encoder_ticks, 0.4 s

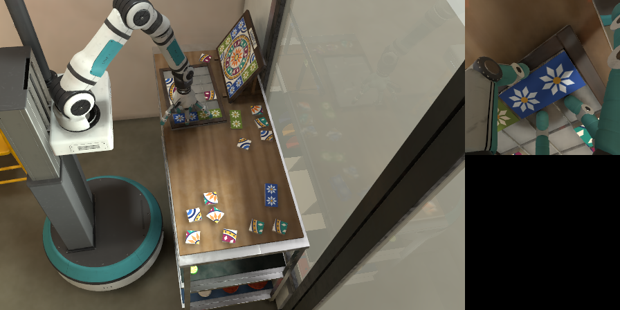R joints -26 40 120 -15 22 -53, 455 168 40, 2 -10 -100, -5 99 -10, 63, tips 0 -39 147, 105 -34 136, 23 31 147, -23 32 147, -106 -34 135. Torso joints 745. Base. Camera 313 -1005 1539, 17 52 -83, 98 -18 9
1751,2502,3412,1882,2300,1443,63,0,-39,147,105,-34,136,23,31,147,-23,32,147,-106,-34,135,745,0,0,2048

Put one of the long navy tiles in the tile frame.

1750,2488,3417,1888,2309,1438,64,0,-40,147,108,-35,133,24,33,147,-23,32,147,-109,-35,132,745,0,0,2048
